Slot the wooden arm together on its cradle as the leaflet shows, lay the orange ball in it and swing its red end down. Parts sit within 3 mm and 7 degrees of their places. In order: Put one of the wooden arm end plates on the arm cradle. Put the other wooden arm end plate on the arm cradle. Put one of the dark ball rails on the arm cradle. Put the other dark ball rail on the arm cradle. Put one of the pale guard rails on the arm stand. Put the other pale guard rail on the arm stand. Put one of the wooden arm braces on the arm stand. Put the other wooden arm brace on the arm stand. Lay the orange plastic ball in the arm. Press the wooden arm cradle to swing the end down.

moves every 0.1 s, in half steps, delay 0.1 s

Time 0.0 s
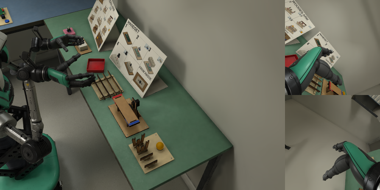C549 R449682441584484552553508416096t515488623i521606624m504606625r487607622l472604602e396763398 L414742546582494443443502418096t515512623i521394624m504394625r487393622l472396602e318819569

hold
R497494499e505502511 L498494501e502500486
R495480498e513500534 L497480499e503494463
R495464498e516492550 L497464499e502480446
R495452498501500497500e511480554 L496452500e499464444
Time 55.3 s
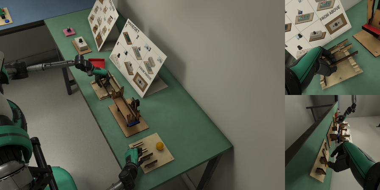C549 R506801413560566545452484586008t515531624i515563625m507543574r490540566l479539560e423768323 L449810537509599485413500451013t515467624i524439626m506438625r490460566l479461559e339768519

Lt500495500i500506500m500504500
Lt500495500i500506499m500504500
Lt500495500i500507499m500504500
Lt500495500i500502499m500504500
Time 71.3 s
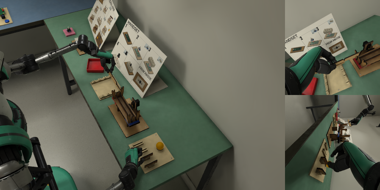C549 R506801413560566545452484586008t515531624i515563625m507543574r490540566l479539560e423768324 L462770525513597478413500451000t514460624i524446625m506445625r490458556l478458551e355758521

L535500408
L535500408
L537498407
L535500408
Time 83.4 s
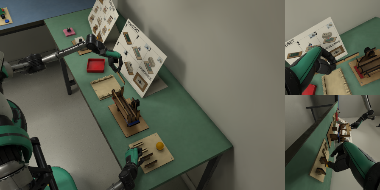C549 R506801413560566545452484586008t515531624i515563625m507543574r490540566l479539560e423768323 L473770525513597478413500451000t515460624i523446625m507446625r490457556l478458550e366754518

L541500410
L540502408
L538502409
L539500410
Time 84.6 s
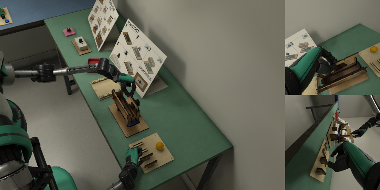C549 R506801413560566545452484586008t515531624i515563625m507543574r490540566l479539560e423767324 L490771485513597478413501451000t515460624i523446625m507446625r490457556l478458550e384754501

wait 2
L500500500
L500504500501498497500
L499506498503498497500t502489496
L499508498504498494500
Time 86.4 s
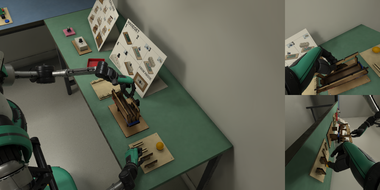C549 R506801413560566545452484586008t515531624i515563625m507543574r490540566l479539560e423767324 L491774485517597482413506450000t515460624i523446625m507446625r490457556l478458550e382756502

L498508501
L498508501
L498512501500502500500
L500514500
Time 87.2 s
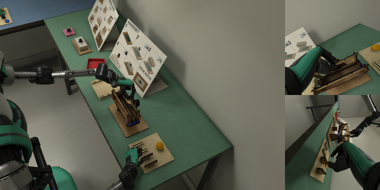C549 R506801413560566545452484586008t515531624i515563625m507543574r490540566l479539560e423767324 L490778485517597481412506453000t515460624i524446626m507447625r490457556l478458550e380758502

hold
L500500500
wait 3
Lt500494498i500503499m499504498
Lt500499500i500501500m500501500
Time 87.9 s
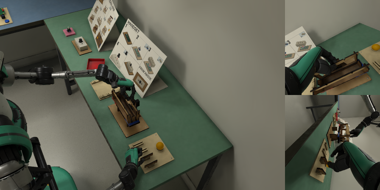C549 R506801413560566545452484586008t515531624i515563625m507543574r490540566l479539560e423767324 L491779485517597481412506453000t515461624i524446626m507447625r490457556l478458550e380759502

Lt500501500i500499500m500499500
Lt500501500i499498500m500498500
Lt500502500i500497500m500498500
Lt500503500i500497500m500497500
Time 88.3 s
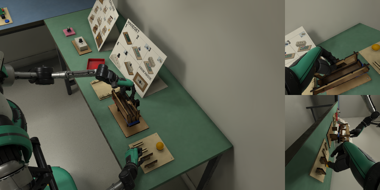C549 R506801413560566545452484586008t515531624i515563625m507543574r490540566l479539560e423767324 L491779485517597481412506453003t515462624i524445626m507445626r490457556l478458550e380759502

Lt500505500i500495500m500494500r500500503l500501503
Lr500501504
Lr500502507l501502506
Ll500501503
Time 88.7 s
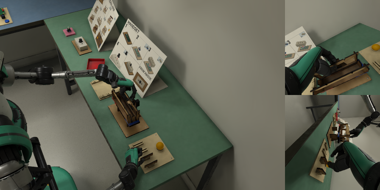C549 R506801413560566545452484586008t515531624i515563625m507543574r490540566l479539560e423767324 L491779485517597481412506453012t515467624i524440626m507440625r490458558l478459553e380759502

L498496501r500500504l501502503
L498490501r500500502l501501503
L497478503r500500502
L494466507l500500502
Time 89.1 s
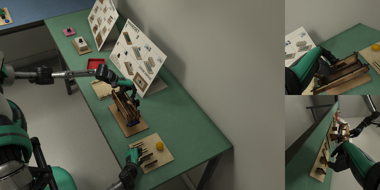C549 R506801413560566545452484586008t515531624i515563625m507543574r490540566l479539560e423767324 L490778486517597481412506452014t515468624i524439626m507438626r490459564l479461557e380759502

L482462519502502495500r500500501
L464470532506506489500l500500501
L444484542507510482500
L433494547511514475500
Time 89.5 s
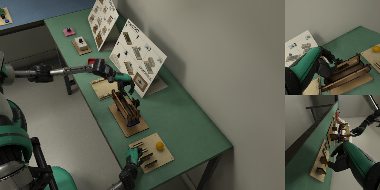C549 R506801413560566545452484586008t515531624i515563625m507543574r490540566l479539560e423767324 L487772489521596482412510454014t515468624i524439626m507438626r490459565l479461559e377758506

L427502548513518470500e387530557
L426506546513518470500
L426506544513518470500
L426506546512518468500
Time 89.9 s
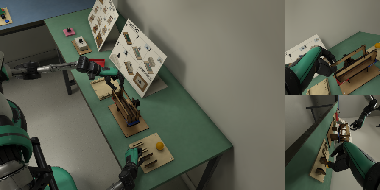C549 R506801413560566545452484586008t515531624i515563625m507543574r490540566l479539560e423768324 L473771499537592487411531466014t515468624i524439626m507438626r490459566l479461559e355765517

L427508543512518468500
L431510537513518470500
R501502502 L433514527513518470500
R507508506 L438518519513518470500
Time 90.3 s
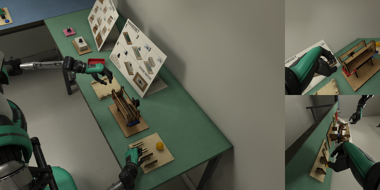C549 R506801413560566545452484586008t515531624i515563625m507543574r490540566l479539560e423768324 L459772508555583490417553481014t515468624i524439626m507438626r490459566l479461559e330763523

R513516510 L441522511512518468500
R522522514 L442522508512518468500
R523528518 L442524508513518470500
R523526518 L447524508511518471500
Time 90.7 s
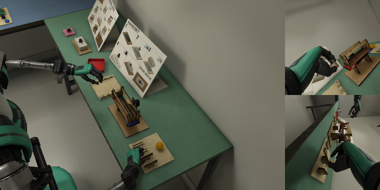C549 R509804415560566545452484586008t515531624i515563625m507543574r490540566l479539560e424769327 L446776510571569489430571497014t515468624i524439626m507438626r490459566l479461559e311757523

R516520512 L456520509509514476500
R512510508 L468514506508510483500
R506506504 L482508504505506491500
hold
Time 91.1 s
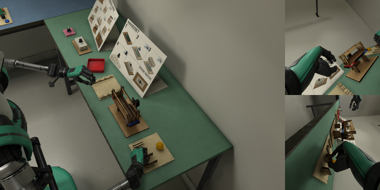C549 R513808418560566545452484586008t515531624i515563625m507543574r490540566l479539560e427772333 L437779512581557486444582510014t515468624i524439626m507438626r490459566l479461559e303752523

hold
hold
hold
Rt500502500i500497500 L498500501
Rt500504500i500495500
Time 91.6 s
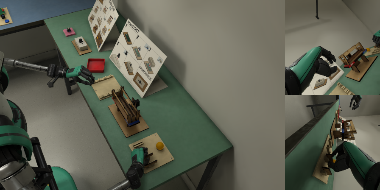C549 R513809418560566545452484586008t515531624i515563625m507543574r490540566l479539560e427772333 L436779512581556485445583511014t515468624i524439626m507438626r490459566l479461559e303752523

Rt500504500 L500500500
Rt500504500i501495500
Rt500504500i501495500
Rt500504500i501495500
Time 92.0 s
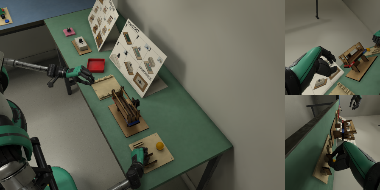C549 R513809418560566545452484586001t515535624i516558626m507543574r490540566l479539560e427772333 L436779512581556485445583511014t515468624i524439626m507438626r490459566l479461559e303752523

Rt500504500i500495500
Rt500504500i500495500
Rt500502500i500498500
Rt501505498i501494497
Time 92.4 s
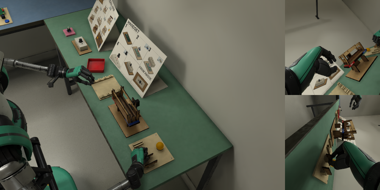C549 R513809418560566545452484586000t514538625i516554626m507543574r490540566l479539560e427772333 L436779512581556485445583511014t515468624i524439626m507438626r490459566l479461559e303752523

Rt502509496i502491496m500500497r500500497l500500498
Rt502508497l501500497
Rt501504499i501495499m500500497r500500497
Ri501495498m500500497r500500497l501500497
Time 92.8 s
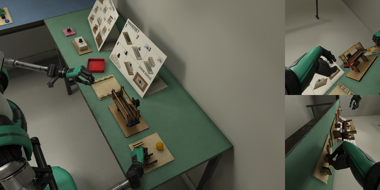C549 R513809418560566545452484586000t515539624i517553625m507543572r490540564l479539558e427772333 L436779512581556485445583511014t515468624i524439626m507438626r490459566l479461559e303752523

Rm500500497
Rm500500497r500501498l500501498
hold
hold
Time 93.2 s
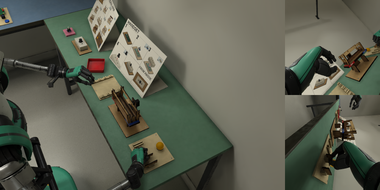C549 R513809418560566545452484586000t515539624i517554625m507543568r490540561l479539555e427772333 L436779512581556485445583511014t515468624i524439626m507438626r490459566l479461559e303752523

R500494500m500501499r499501499l500501499
R500486500
R499468503
R495450509
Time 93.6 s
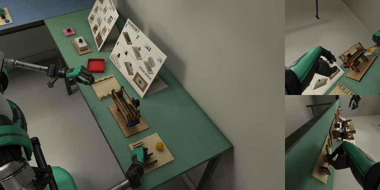C549 R513807418560566545452484587000t515539624i517554625m507544567r490541560l479541554e427771333 L436779512581556485445583511014t515468624i524439626m507438626r490459566l479461559e303752523

R490428517
R486414528
R482410543
R478418558e528474503
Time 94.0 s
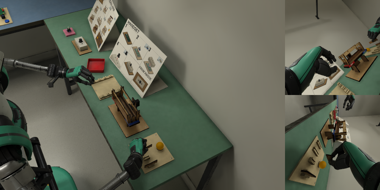C549 R511792422561566545452485587000t515539624i517554625m507544566r490541560l479541554e429767330 L436779512581556485445583511014t515468624i524439626m507438626r490459566l479461559e303752523

R473426573e531480517
R470432579e531488530
R468438585i500495499
R466444585t501504499
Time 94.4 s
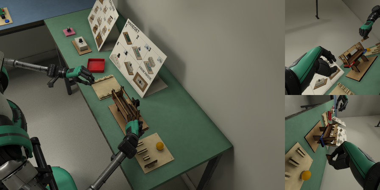C549 R505777437560566545452485587000t515539624i517554625m507544566r490541560l479541554e435764333 L436779512581556485445583511014t515468624i524439626m507438626r490459566l479461559e303752523

R462460587
R458474589
R456488588
R454496588500500500500t502506498i501494498
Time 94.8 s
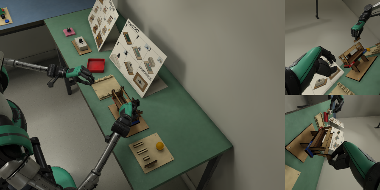C549 R497769456560566545452485587000t515538624i516553626m507544566r490541560l479541554e440764344 L436779512581556485445583511014t515468624i524439626m507438626r490459566l479461559e303752523

R454500588t501507497i501493497m500500499r500501499l500500499
R455500590t502508497i502491497m500500498r500501498
R454500588t502509497m500500497l500501498
R453502587t502510497i502490496r500501498
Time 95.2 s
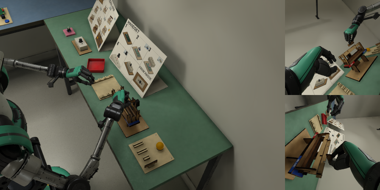C549 R488769474560566545452485587000t515539624i517553626m507544565r490542558l478541553e442767358 L436779512581556485445583511014t515468624i524439626m507438626r490459566l479461559e303752523

R458502578t501511497i501489496m500501498r500501498
R467504563l500500499
R479504540
R488506518t502509497i502491496
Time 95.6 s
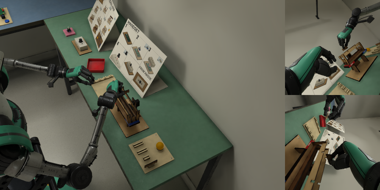C549 R480770490560566545452485587000t515539624i516553626m507545563r490543557l478542551e441768371 L436780512581556485445583511014t515468624i524439626m507438626r490459566l479461559e303752523

Rt502505499i501494498
R500502500t502504499i501495499m500499502r500500501l501500501
Rm500499503r500499502l501499502
Ri501494498
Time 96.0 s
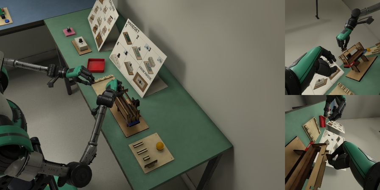C549 R479771491560566545452485587000t515539624i517554626m507545564r490543557l478542552e441768373 L436779512581556485445583511014t515468624i524439626m507438626r490459566l479461559e303752523

Rm500500502r500499502
hold
hold
R499500498500498500500
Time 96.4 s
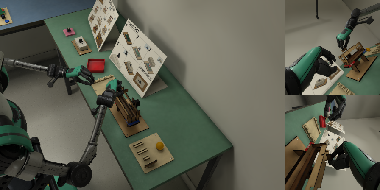C549 R479771491560566545452485587000t515538624i517553626m507544566r490542559l478541553e441768373 L436779512581556485445583511014t515468624i524439626m507438626r490459566l479461559e303752523

R499504498
R497508499500496500500
R497512499498494501500
R497512499498494501500
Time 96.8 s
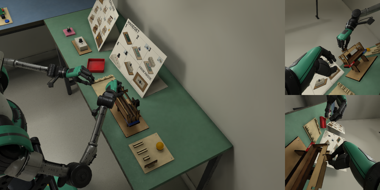C549 R478772491559566546450485585000t515538624i517553626m507544566r490542559l478541553e441769373 L436779512581556485445583511014t515468624i524439626m507438626r490459566l479461559e303752523

R500512500
R498512501
R498512501
R498508501
